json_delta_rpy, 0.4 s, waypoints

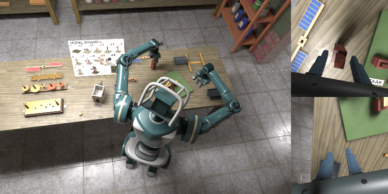R 485 -236 168, -1 0 -100, 65 76 -1, 28. L 633 151 127, 13 -11 -99, -65 -76 0, 50. Base. Camera -432 19 1472, 46 7 -88, 28 -96 7

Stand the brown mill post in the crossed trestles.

{"right": {"position": {"x": 0.1, "y": 0.0, "z": 0.0}}, "left": {"position": {"x": 0.2, "y": -0.2, "z": -1.1}, "rotation": {"roll": -0.4, "pitch": -0.2, "yaw": 0.0}, "grip": 0.09}, "base": {"forward": -0.1, "left": 0.1, "turn_left": 0.0}}
